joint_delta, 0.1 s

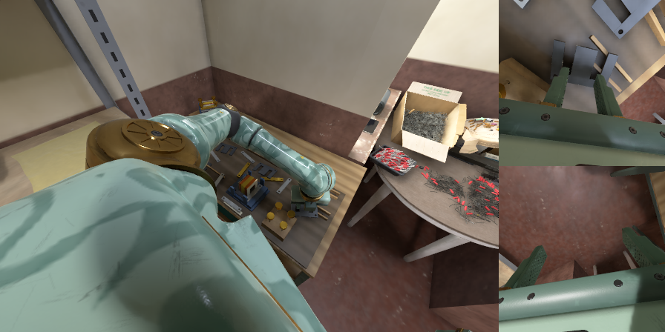R joints 66 47 -77 122 108 -114 110, 370 -187 976, 0 -1 -100, 0 100 -1, 110. L joints 62 50 -89 112 75 -91 -32, 417 234 880, 21 8 -98, 78 -62 12, 37. Torso joints 401. Base. Head 60 48. Camera 85 68 1437, 34 58 -74, 86 -51 0

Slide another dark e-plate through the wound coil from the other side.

L487492499473488522479500 B500500500 E499500
